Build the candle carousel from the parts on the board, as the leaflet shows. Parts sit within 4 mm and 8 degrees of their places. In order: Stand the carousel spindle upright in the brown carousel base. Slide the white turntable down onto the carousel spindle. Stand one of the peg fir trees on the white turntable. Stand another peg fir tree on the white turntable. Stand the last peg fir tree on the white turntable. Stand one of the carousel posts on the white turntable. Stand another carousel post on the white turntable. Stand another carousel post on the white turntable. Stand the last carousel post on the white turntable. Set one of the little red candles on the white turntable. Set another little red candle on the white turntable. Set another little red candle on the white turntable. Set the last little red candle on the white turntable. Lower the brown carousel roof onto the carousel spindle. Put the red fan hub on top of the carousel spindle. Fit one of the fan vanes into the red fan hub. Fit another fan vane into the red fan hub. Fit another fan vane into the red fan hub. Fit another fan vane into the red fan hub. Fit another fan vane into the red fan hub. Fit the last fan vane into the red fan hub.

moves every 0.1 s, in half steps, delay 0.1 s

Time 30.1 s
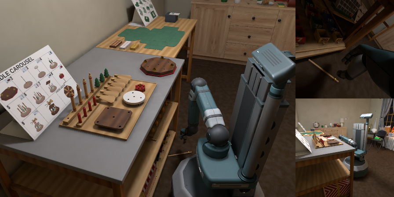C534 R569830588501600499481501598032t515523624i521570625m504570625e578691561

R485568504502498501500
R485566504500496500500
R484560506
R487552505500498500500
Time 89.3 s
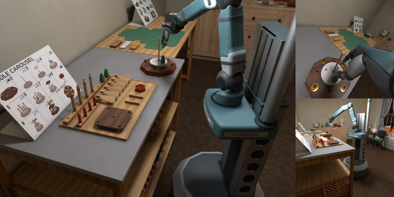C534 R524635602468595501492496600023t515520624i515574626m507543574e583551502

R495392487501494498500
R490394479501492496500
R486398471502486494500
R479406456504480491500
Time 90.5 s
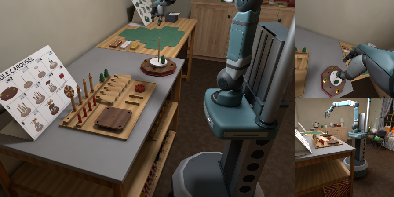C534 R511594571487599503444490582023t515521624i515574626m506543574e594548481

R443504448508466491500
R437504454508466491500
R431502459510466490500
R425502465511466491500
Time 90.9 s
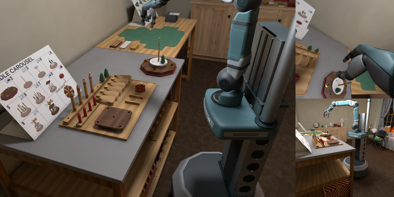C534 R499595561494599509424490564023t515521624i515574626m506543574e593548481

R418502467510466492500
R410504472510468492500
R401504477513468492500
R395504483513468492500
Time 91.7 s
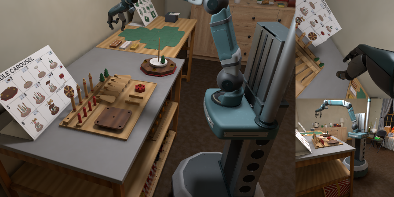C534 R458598554500597526402495519023t515521624i515574626m506543574e567553496

R409560495511478495500
R423578495509482497500
R437590495508486499500
R456598496506490499500
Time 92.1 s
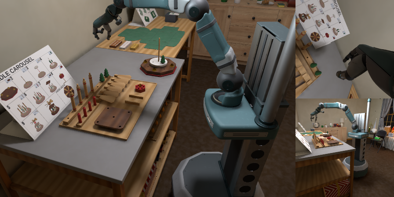C534 R440612553499595533400498504023t515521624i515574626m506543574e551562501

R468604497506492499500
R478606497
R488608496502498501500
R494606498
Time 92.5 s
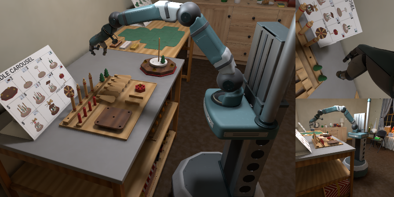C534 R433635553498594535400498498023t515521624i515574626m506543574e543568504

R498602499
R500580500
R500554500
R501528498
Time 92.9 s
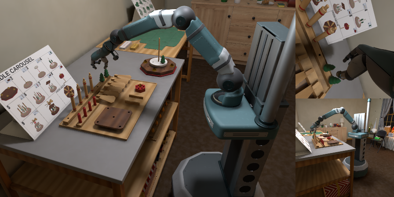C534 R433653553498593536400498498023t515521624i515574626m506543574e539572505

hold
hold
hold
R499518502501500498500t500505500i500494500
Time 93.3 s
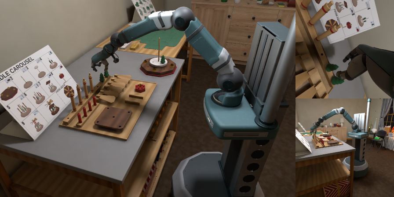C534 R433656553497593536400498498023t515521624i515574626m506543574e538573506

R500536503
R500544503i500494500
R500538500500500500500t500504500i500494500
R501524498t500504500i500494500
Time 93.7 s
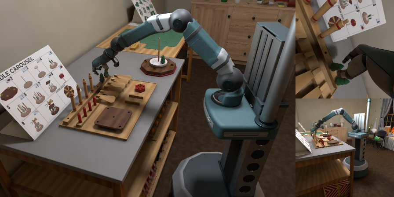C534 R433663553498593536400499498016t515525624i516568626m506543574e536575507

Rt500504500i500494500
Rt500504500i500493500
Rt500504500i501493500
Rt500501500i500497499
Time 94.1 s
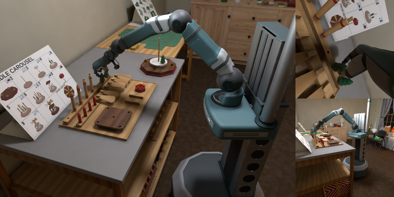C534 R433666553498593536400499498009t515529624i516562626m506543574e535576507

Rt500505498i501493497m500500499
Rt500510497i501490496m500500497
Rt501512496i502488496
R500496500m500500497
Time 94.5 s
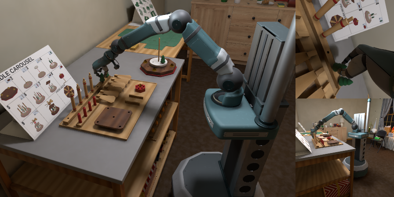C534 R433666553498593536400499498007t515530624i516559625m506544572e535576507

R500482500t501512497m500500497
R503462502m500500497
R513448509500502500500m500500497
R528446519500504500500
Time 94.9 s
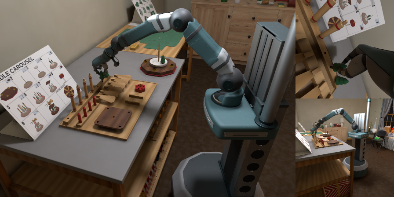C534 R433660553498593536400498498006t516531624i516559625m506544569e536575507

R546456532500508500500m500500497
R562466543500510500500
R575478553500514500500m500500497
R582486557498516499500
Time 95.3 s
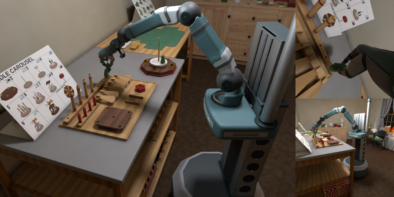C534 R444651561500593536400498504006t516531624i516559625m506544566e544568506

R584490561500516497500m500501498
R587492563501516498500
R587492563500518500500
R589492562500518500500
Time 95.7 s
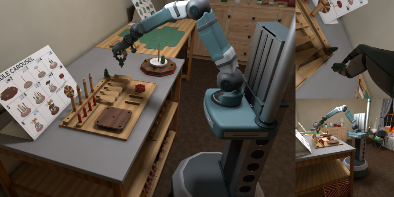C534 R463649574505593536401498517007t516531624i516559625m506545564e554562508

R589494562500518500500
R589494565500520500500
R589492565500520497500
R589492565500518497500
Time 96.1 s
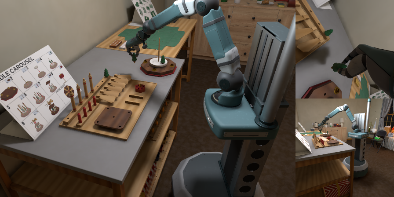C534 R482648587509593534405498531007t516531624i516559625m506545563e562559509

R587496563501520498500
R584500561500520500500
R579512555500518500500
R569522548501514498500
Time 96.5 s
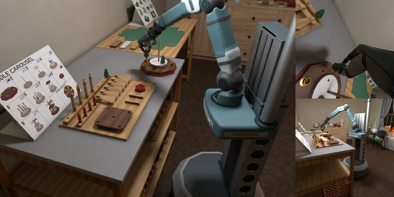C534 R498647598514593533410499543007t516531624i516559625m506545563e568557511

R548532533501510498500
R526534518500506500500
R513522509
hold
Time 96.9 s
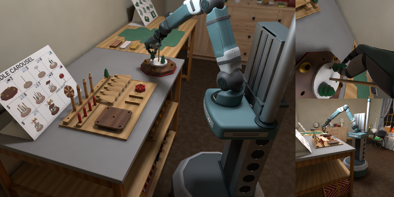C534 R508654605517593531414499550007t516531624i516559625m506545563e569559515

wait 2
R502502501500502500500
R502506501500504503500
R500508500499504504500
R500510500
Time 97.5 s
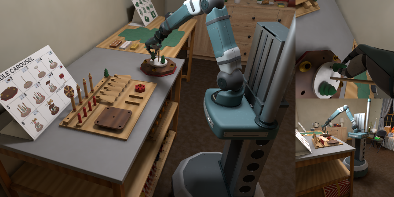C534 R509655606517594531414498551007t516531624i516559625m506545563e569559516

R500510500
R500512500
R500512500
R500512500
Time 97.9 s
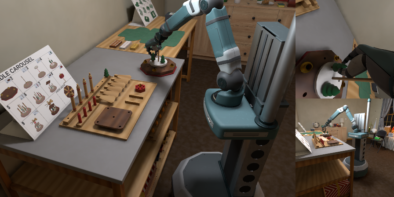C534 R509657606516594531415497552007t516531624i516559625m506545563e569559516

R500510500
R500506500
hold
hold
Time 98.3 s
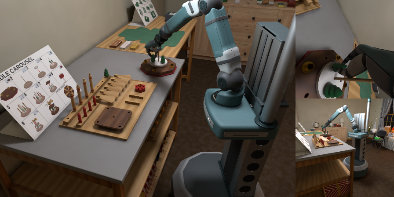C534 R509659606516594531415497552007t515531624i516559625m506545563e568560517

Rt501508498i501491497m500500499
R500498500t500503499i500497499m500500499
Rt500499500i500501500m500500501
R500496500t500497500i500503500m500500501
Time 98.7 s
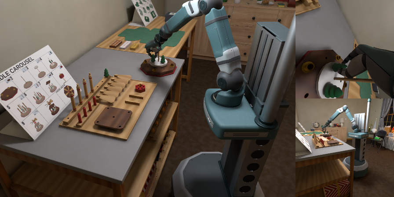C534 R509659606516594531415497552008t515530624i516560626m506545563e568560517

R500494500t500495500i500505500
R500490500t500488500i500514500m500499504
R500474500t500492500i500511500m500500504
R497460498t500496500m500499507
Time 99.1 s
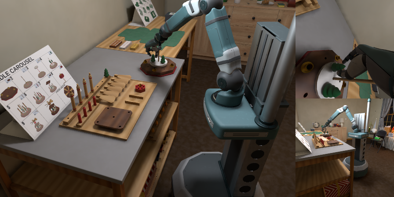C534 R509657606516594531415497552020t515522624i516570626m507544566e569560517

R476460488495504507500m500500506
R453472477492506511500m500499505
R429486465487508515500m500500503
R413496457483512520500
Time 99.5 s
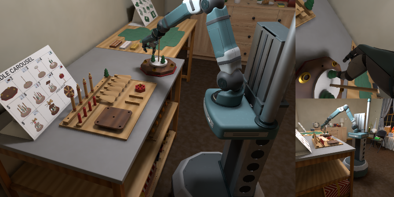C534 R502650602511596527417495555024t515520624i516573626m507544573e569558514

R407504452482512522500
R405504451481512521500
R406504449481512521500
R405506448479514520500
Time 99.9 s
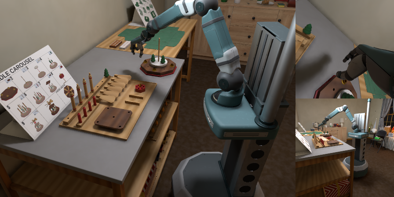C534 R481650592498599512424491564024t515520624i516574626m507544574e563560513

R403504450479514520500
R403504450480514518500
R405504451479514517500
R405504451479514517500
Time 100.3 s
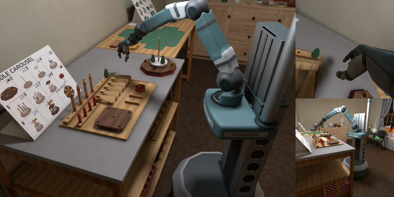C534 R460651580486599497432492573024t515520624i516574626m507544574e554565513

R408506450479514517500
R416510453480514515500
R438518467486510510500
R463526479491506506500
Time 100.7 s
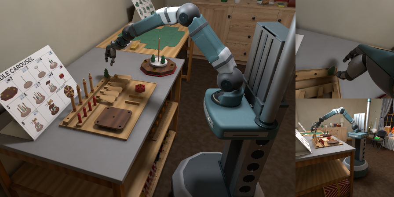C534 R443653571475596486440497580024t515520624i516574626m507544574e544571513

R484518491
R495506497
hold
hold
R498518499t500505500i500495500
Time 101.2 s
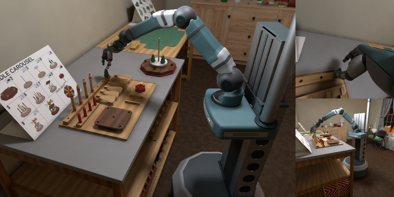C534 R438656568472594482442498582024t515520624i516574626m507544574e541574514

R498536499
R498542499i500495500
R501538498t500504500i500495500
R501524498i500495500
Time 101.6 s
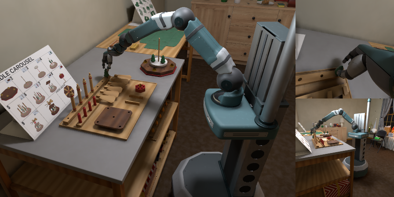C534 R438662568472594482442498582017t515524624i516569626m507544574e539576515

Rt500503500i500495500
Rt500504500i500494500
Ri500494500
Rt499504500i500494500
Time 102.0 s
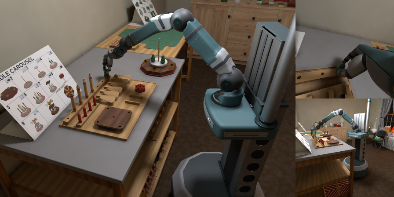C534 R438665568472594482442498581011t515528624i516563626m507544574e538577515

Rt499500500i500497499
Rt500505499i501494498m500500499
Rt501510497i501490496m500500497
R500498500t502513496i502489496
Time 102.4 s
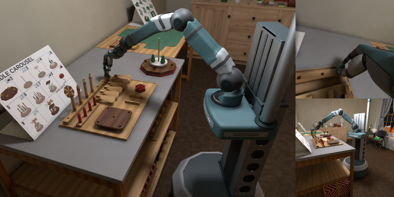C534 R438665568472594482442498582008t515529625i516560626m507544574e539577515

R500480500m500500497
R500458500i502488496m500500497
R500434500t501511497m500500497
R500418500m500500497
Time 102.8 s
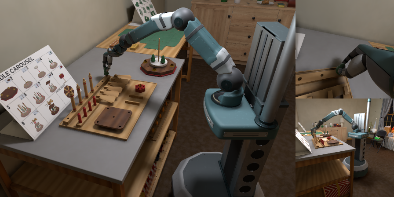C534 R438661568472594482442498582006t515531624i516559625m507544570e540575514

R500402500
R503392500m500500497
R509390504
R516392509500502500500m500500497
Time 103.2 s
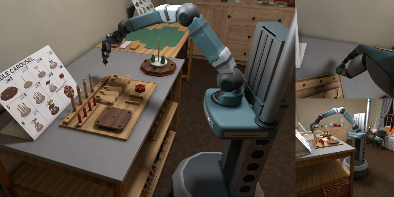C534 R438641568472594482442498582006t515530624i516559625m507544567e545570511

R524394514500504500500
R537398521500506500500
R550408530500508500500m500501498
R561418535500510500500
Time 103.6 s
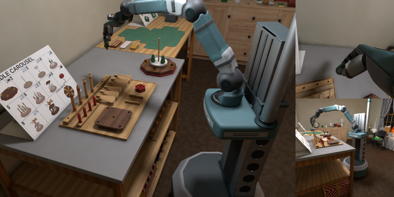C534 R443617571472594484445498583006t515530624i516559625m507544564e551565509

R572432543500512500500
R582444547500514500500
R588458552500516500500
R593470555500518500500
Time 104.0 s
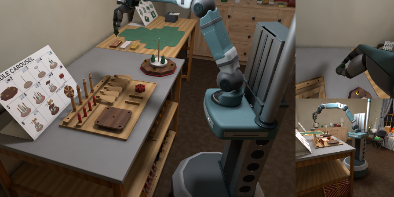C534 R458602580470594486453498588007t515530624i516559625m507545562e560560508

R596482557498518499500
R598490559498518499500
R596494557500520500500
R599496557500520500500
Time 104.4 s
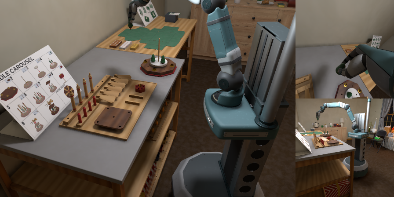C534 R476597591469594490464498593007t515530624i516559625m507545562e569556507

R599506557501520498500
R596516557501520498500
R593532555501520498500
R591546551501518498500
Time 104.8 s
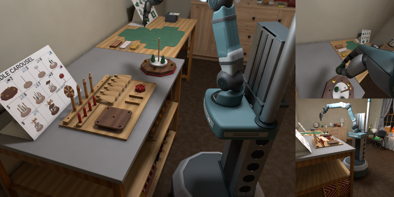C534 R499598604467594495480498598007t515530624i516559625m507545562e576554506

R580564546500516500500
R566580539498514499500
R552594531498510499500
R538602522501508498500
